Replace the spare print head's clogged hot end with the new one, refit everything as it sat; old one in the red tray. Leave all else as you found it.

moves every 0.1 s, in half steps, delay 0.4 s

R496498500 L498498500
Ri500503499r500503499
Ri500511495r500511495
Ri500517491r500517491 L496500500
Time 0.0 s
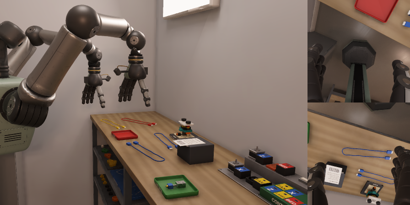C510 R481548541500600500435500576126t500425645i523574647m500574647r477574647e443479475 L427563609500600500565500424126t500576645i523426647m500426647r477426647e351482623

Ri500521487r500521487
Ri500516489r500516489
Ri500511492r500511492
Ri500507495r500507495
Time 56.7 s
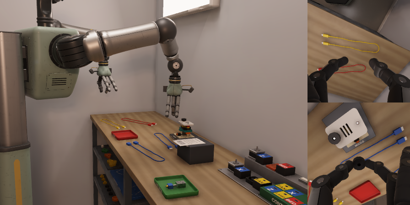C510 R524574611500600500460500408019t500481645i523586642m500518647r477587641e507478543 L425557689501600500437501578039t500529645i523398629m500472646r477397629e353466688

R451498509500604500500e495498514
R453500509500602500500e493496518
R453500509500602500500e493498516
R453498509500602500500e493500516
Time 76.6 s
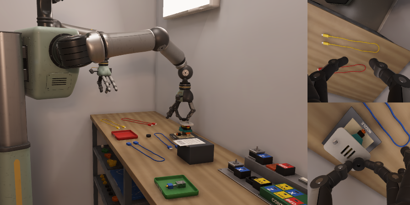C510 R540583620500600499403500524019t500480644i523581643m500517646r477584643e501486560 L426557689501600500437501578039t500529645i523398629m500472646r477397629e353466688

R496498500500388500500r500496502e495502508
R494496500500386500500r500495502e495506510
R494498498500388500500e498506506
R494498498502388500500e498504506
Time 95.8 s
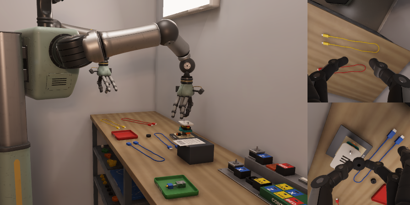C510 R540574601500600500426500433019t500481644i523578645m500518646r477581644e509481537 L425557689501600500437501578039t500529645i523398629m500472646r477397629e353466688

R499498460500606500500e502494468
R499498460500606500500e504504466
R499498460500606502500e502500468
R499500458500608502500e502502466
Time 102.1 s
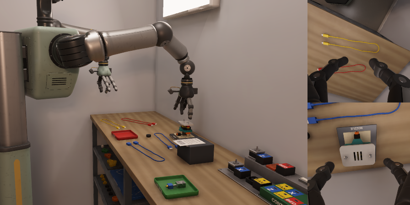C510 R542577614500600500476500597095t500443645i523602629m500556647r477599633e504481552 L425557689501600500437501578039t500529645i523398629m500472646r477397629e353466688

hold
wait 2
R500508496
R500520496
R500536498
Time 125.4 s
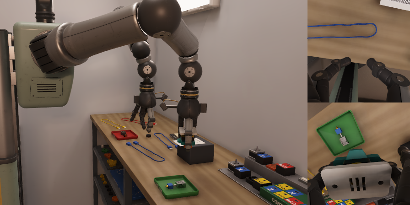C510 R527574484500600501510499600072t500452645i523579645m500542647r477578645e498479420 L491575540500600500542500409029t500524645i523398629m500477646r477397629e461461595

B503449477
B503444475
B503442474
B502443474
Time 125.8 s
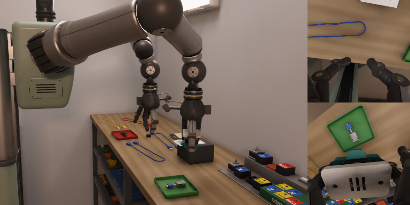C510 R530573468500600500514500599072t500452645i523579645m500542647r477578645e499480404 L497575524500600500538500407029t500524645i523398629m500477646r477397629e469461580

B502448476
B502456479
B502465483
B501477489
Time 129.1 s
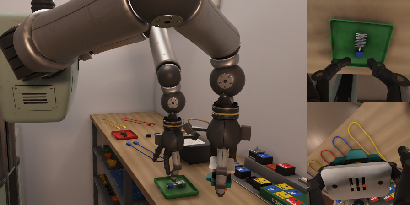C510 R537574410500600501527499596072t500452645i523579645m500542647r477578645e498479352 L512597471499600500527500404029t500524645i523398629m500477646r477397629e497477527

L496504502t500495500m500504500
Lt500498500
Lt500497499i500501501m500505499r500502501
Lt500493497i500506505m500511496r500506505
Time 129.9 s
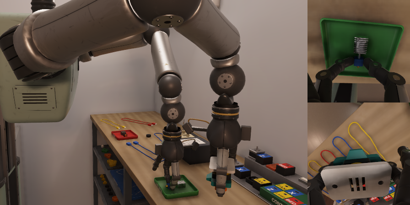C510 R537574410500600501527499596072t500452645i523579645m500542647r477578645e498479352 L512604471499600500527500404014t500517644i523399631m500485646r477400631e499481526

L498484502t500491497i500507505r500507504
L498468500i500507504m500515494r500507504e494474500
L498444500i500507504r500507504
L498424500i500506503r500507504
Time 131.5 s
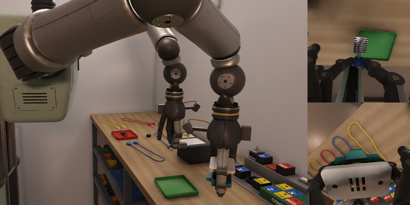C510 R537574410500600501527499596072t500452645i523579645m500542647r477578645e498480352 L515575493500600500527500404013t500516644i523422645m500485646r477423645e486460548

L515500625e456538585
L513498625e452540579
L513498625e453532565
L513498625
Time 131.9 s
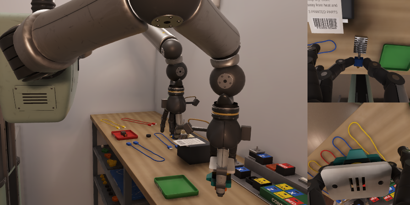C510 R537574410500600501527499596072t500452645i523579645m500542647r477578645e498480352 L519575520500600500527500404013t500516644i523422645m500485646r477423645e477466571

L516498621
L518498623
L517498625500502498500e472526530
L515498625
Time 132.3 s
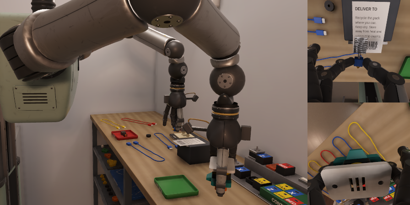C510 R537574410500600501527499596072t500452645i523579645m500542647r477578645e498480352 L523575547499600500527500404013t500516644i523422645m500485646r477423645e466473585

L514498623
L516498621
L514498611
L513498603
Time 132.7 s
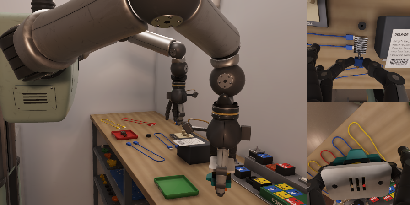C510 R537574410500600501527499596072t500452645i523579645m500542647r477578645e498480352 L527575574500600499526499404013t500516644i523422645m500485646r477423645e459477592

L510500587
L507508567
L505526546
L504542528
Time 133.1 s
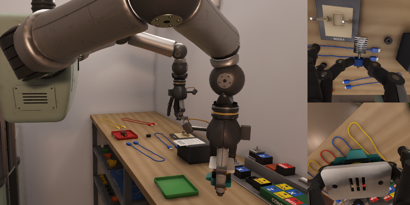C510 R537574410500600501527499596072t500452645i523579645m500542647r477578645e498480352 L530575599500600499526499404013t500516644i523422645m500485646r477423645e460479593

L499558516
L498564506
L498552498
L498536498
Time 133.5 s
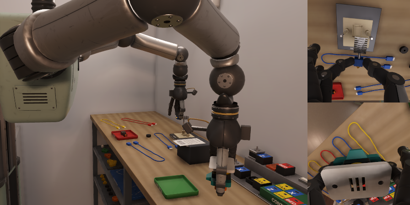C510 R537574410500600501527499596072t500452645i523579645m500542647r477578645e498480352 L532581610500600499526500404013t500516644i523422645m500485646r477423645e463483591

L498516498
hold
hold
hold
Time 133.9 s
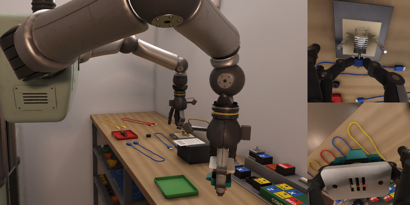C510 R537574410500600501527499596072t500452645i523579645m500542647r477578645e498480352 L532592611500600500526500404013t500516644i523422645m500485646r477423645e466490591

L496498498
L498500498
L500502498
L502504498
L502506500500498500500
L502506500
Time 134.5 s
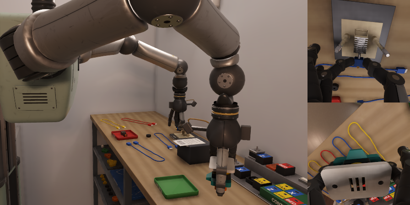C510 R537574410500600501527499596072t500452645i523579645m500542647r477578645e498480352 L532593611500600500526500404013t500516644i523422645m500485646r477423645e466490591

L502506500
L502508498
L500508498
L498506500
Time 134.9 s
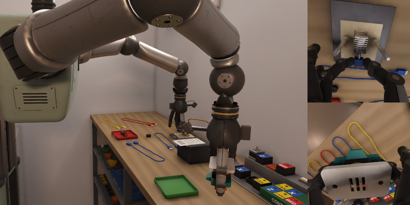C510 R537574410500600501527499596072t500452645i523579645m500542647r477578645e498480352 L533595611500600500527500404013t500516644i523422645m500485646r477423645e467491590

L498506500
L498508498
L498508498
L496506498
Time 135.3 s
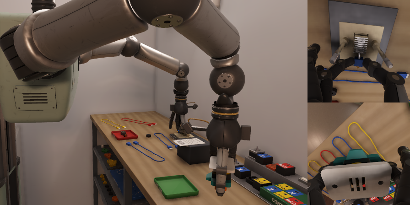C510 R537574410500600501527499596072t500452645i523579645m500542647r477578645e498480352 L534597611500600500527500404013t500516644i523422645m500485646r477423645e468493590

hold
L498498500
hold
hold
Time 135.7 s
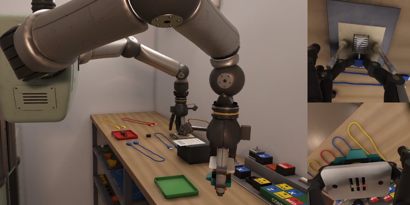C510 R537574410500600501527499596072t500452645i523579645m500542647r477578645e498480352 L534599611500600500527500404013t500516644i523422645m500485646r477423645e468494590

hold
L498498498
L498498496
hold
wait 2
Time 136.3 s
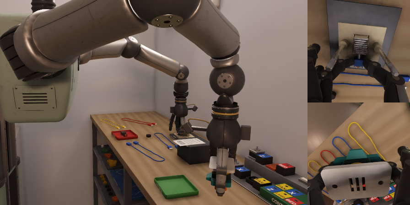C510 R537574410500600501527499596072t500452645i523579645m500542647r477578645e498480352 L534599611500600500527500404013t500516644i523422645m500485646r477423645e468494590

Lt500496498m500508497
Lt500501500m500501500
Lm500499500
hold
Lt500501500m500499500
Li500498499m500499500r500498499
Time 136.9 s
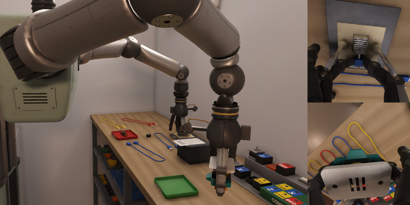C510 R537574410500600501527499596072t500452645i523579645m500542647r477578645e498480352 L534599611500600500527500404014t500516644i523422645m500485646r477423645e468494590

Lt500505500i500497499m500495500r500497499
Lt500506500i500487493m500494500r500486493
Li500484490r500483491
Li500483489r500484490
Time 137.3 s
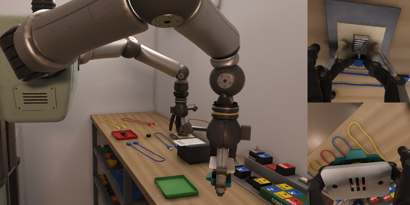C510 R537574410500600501527499596072t500452645i523579645m500542647r477578645e498480352 L534599611500600500527500404017t500518645i523422645m500483647r477423645e468494590

Lt500502500i500488491r500489492
Li500492494r500495496
Li500497497r500496497
Li500496496r500496496
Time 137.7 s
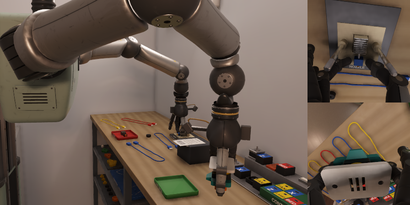C510 R537574410500600501527499596072t500452645i523579645m500542647r477578645e498480352 L534599611500600500527500404028t500523645i523409638m500478647r477407637e468494590

L498490498r500497497
L498476498i500497498r500496496
L498454498r500497498
L496430498i500496496
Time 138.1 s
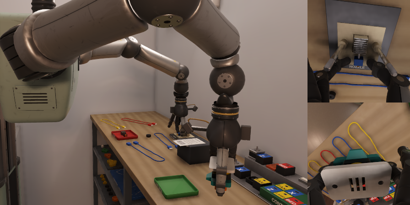C510 R537574410500600501527499596072t500452645i523579645m500542647r477578645e498480352 L534599611500600500527500404030t500524645i523401632m500477647r477400632e468494590

L496416496500496500500i500498498r500497497
L494416494500490500500
L493428483500476500500t500504500m500496500r500499499
L490444471500458500500t500507500m500493500
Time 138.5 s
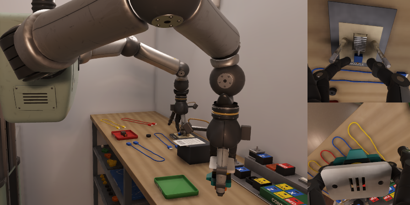C510 R537574410500600501527499596072t500452645i523579645m500542647r477578645e498480352 L534593611500600500527500404030t500524645i523399631m500477647r477399631e467489590

L485460457500438502500t500510500m500490500
L481472449500420502500t500512500m500489500
L480476438500406500500t500512500m500488500
L478478434500398500500t500511500m500489500
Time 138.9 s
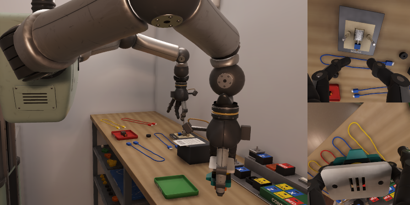C510 R537574410500600501527499596072t500452645i523579645m500542647r477578645e498480352 L533576609501600500540500408033t500526645i523398629m500475647r477398629e462482592

L479476432498394500500t500508500
L477476430498394502500
L477476430500394502500
L479476430500394500500e500490498
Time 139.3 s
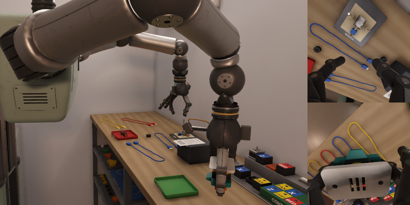C510 R537574410500600501527499596072t500452645i523579645m500542647r477578645e498480352 L530570597500600501586500449058t500538645i523398629m500462647r477397629e457482595

L478478434498394500500e498480496
L478476434498396500500e503478492
L478478434500396502500e507474488
L480476435500398502500e509462483
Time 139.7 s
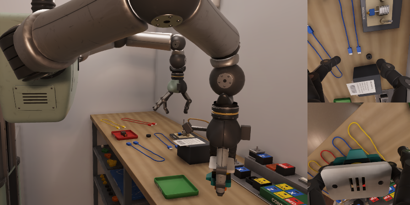C510 R537574410500600501527499596072t500452645i523579645m500542647r477578645e498479352 L525565583500600501597500525069t500544645i523398629m500457647r477397629e454482597

L480478436498402500500e507456480
L482478443498408500500e504450478
L483482453500424500500e506458478
L486488467500448500500e507480486
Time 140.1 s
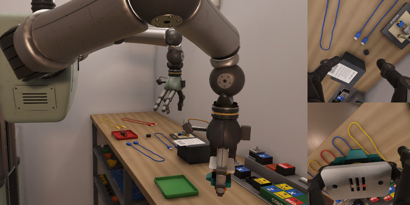C510 R537574410500600501527499596072t500452645i523579645m500542647r477578645e498480352 L521561569500600501553499585070t500544645i523398629m500457647r477397629e454475595

L491492479498466500500
L497496492498484500500
hold
hold
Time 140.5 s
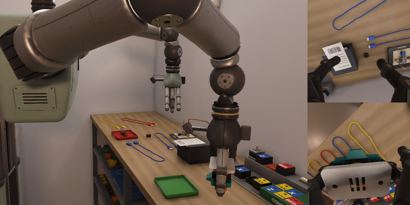C510 R537574410500600501527499596072t500452645i523579645m500542647r477578645e498480352 L518557557500600501494499600070t500544645i523398629m500457647r477397629e455467591

hold
B500501501
B500506504
B501515510
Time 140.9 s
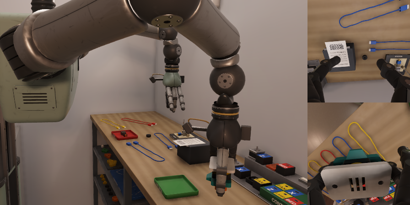C510 R537574410500600501527499596072t500452645i523579645m500542647r477578645e498480352 L517556556500600500483500599070t500544645i523398629m500457647r477397629e455467591

B502525518
B502534524
B502543530
B502551536
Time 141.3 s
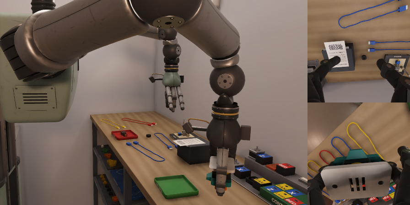C510 R537574413500600502525499597072t500452645i523579645m500542647r477578645e499480356 L516556558500600501482499598070t500544645i523398629m500457647r477397629e453467595

B502557541
B502562544
B502565546
L496498500 B502568548
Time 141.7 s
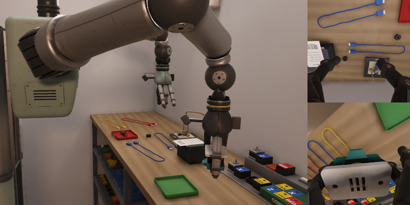C510 R539574444500600501517499599072t500452645i523579645m500542647r477578645e506479382 L505557586500600500473500596070t500544645i523398629m500457647r477397629e438468616

B502568549
B502568549
B502568549
B502564546
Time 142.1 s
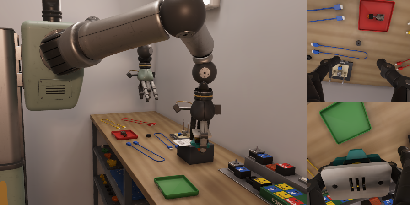C510 R535574490500600501503499600072t500452645i523579645m500542647r477578645e511480424 L482556627500600500460500592070t500544645i523398629m500457647r477397629e412467647

B502559542
B502555540
B502547533
B501540528
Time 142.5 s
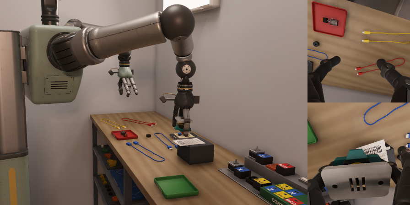C510 R525573538500600500489500599072t500452645i523579645m500542647r477578645e511480468 L452557665500600500447500585070t500544645i523398629m500457647r477397629e381467674

B501532522
B501522516
B501513510
hold
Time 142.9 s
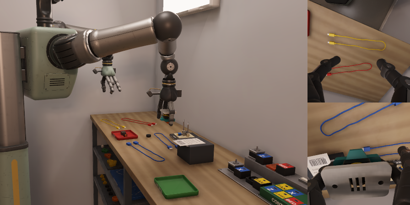C510 R513573571500600500478500598072t500452645i523579645m500542647r477578645e506480500 L427557690500600500439500579070t500544645i523398629m500457647r477397629e355467692

hold
hold
hold
hold
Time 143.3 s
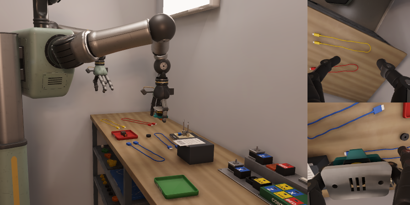C510 R508573581500600500475500597072t500452645i523579645m500542647r477578645e504480510 L419557697500600500436500577070t500544645i523398629m500457647r477397629e347467696

hold
hold
hold
hold
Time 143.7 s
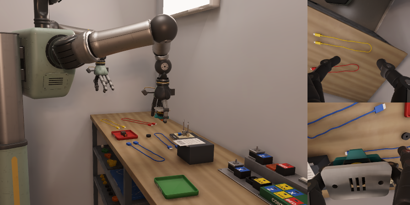C510 R509574580499600501475499597072t500452645i523579645m500542647r477578645e504480510 L419556696500600500436500577070t500544645i523398629m500457647r477397629e347467696

R506498504
R513498515
R522498526498500502500
R532498534
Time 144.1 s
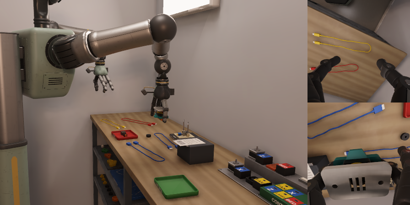C510 R509574580499600501475499597072t500452645i523579645m500542647r477578645e504480510 L419556696500600500436500577070t500544645i523398629m500457647r477397629e347467696

R545498547500500500500
R554498558
R560498564e498496580
R564498567e494496590
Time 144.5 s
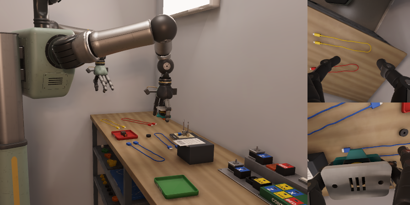C510 R514574585498600500475500597072t500452645i523579645m500542647r477578645e505479516 L419556696500600500436500577070t500544645i523398629m500457647r477397629e347467696

R564496567502502498500
R560496562
R549498549
R539498541
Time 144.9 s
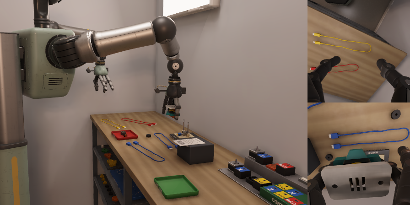C510 R527574599498600500475500597072t500452645i523579645m500542647r477578645e505479533 L419556696500600500436500577070t500544645i523398629m500457647r477397629e347467696

R530504530
R524508524
R515518515
R508526507
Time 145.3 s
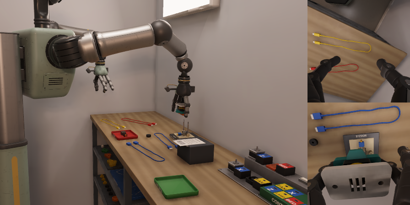C510 R539574611498600500476499597072t500452645i523579645m500542647r477578645e502481549 L419556696500600500436500577070t500544645i523398629m500457647r477397629e347467696

R502528500
R500522498
R498510498
hold
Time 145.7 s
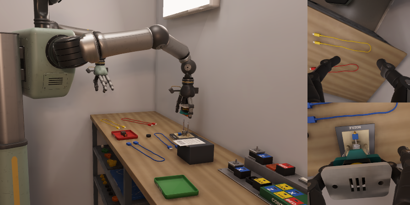C510 R543578615499600500476500597072t500452645i523579645m500542647r477578645e500485556 L419556696500600500436500577070t500544645i523398629m500457647r477397629e347467696

hold
hold
hold
R495500492500502500500
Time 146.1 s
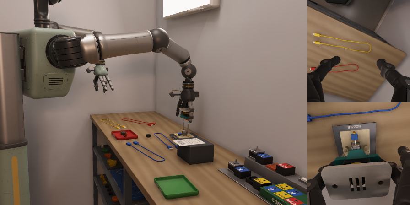C510 R543581615499600500476499597072t500452645i523579645m500542647r477578645e501487557 L419556696500600500436500577070t500544645i523398629m500457647r477397629e347467696

R491502487
R493502487
hold
hold
hold
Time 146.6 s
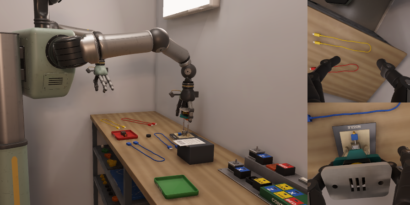C510 R542581614499600500477499597072t500452645i523579645m500542647r477578645e501487555 L419556696500600500436500577070t500544645i523398629m500457647r477397629e347467696

R496500500502500500500
R496502498502500498500
R498502498
R498502498
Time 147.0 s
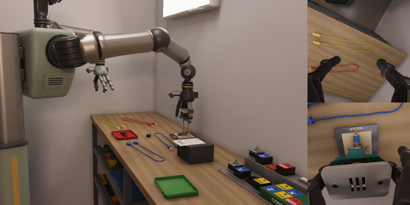C510 R542582614499600500477499597072t500452645i523579645m500542647r477578645e502487554 L419556696500600500436500577070t500544645i523398629m500457647r477397629e347467696

R498502498
R498502498
R498502498
R498502498
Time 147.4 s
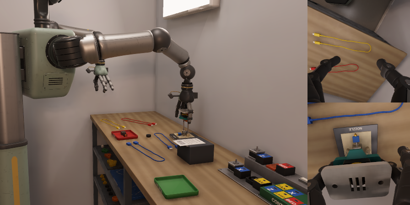C510 R542582614500600501477499597072t500452645i523579645m500542647r477578645e502487553 L419556696500600500436500577070t500544645i523398629m500457647r477397629e347467696

R498502498
R498504498
R498508498
R498508498
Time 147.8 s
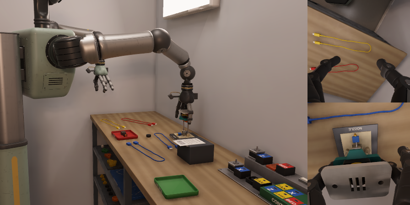C510 R542584614500600501477499597072t500452645i523579645m500542647r477578645e502488554 L419556696500600500436500577070t500544645i523398629m500457647r477397629e347467696

R498506498
R496504498
hold
hold
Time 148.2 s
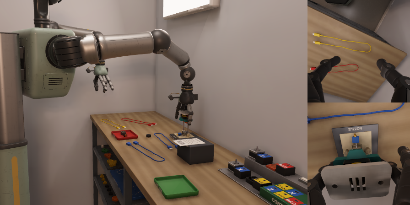C510 R542585614500600501477499597072t500452645i523579645m500542647r477578645e502489554 L419556696500600500436500577070t500544645i523398629m500457647r477397629e347467696

R498498496
R498500494
R500500496
hold
